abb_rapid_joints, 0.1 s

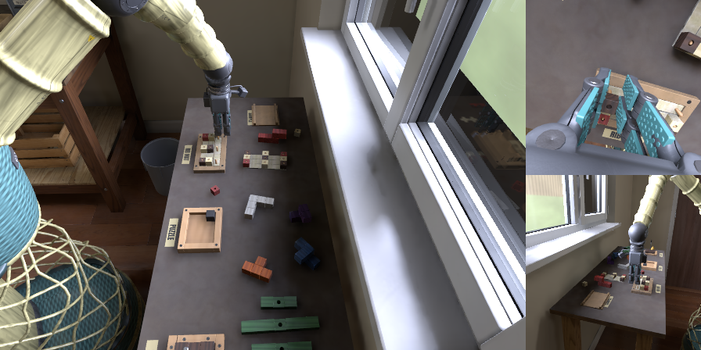R joints 129 3 30 97 -38 -43 77, 751 14 63, 0 1 -100, -49 -87 -1, 19. Torso joints 554. Base. Camera 400 -803 779, 36 58 -73, 86 -52 1
MoveAbsJ [128.6,3.2,30.4,96.7,-37.7,-43.1,76.6], vmax, fine, tool0;
g_MoveTo 19.3;
Set_torso [554.4];
Set_base [0.0,0.0,0.0];

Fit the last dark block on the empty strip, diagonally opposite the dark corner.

MoveAbsJ [128.4,3.0,30.2,96.6,-37.7,-42.8,76.6], vmax, fine, tool0;
g_MoveTo 0.2;
